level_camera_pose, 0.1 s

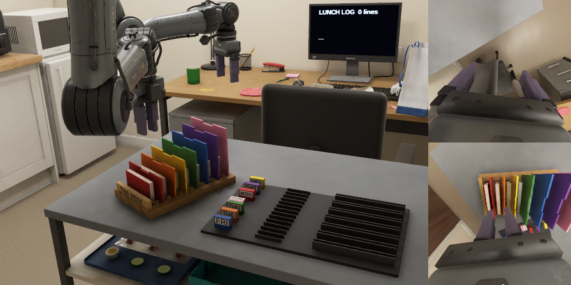R -180 375 1086, -1 100 0, 67 0 74, 24. L 31 362 1563, 0 100 0, -42 0 91, 94. Base. Camera 1410, -1 36 93, 100 4 0
R455594521499600500567500574024 L508591641500600500458500591094 B500500500

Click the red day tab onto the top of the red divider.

R466596520500600500562500579024
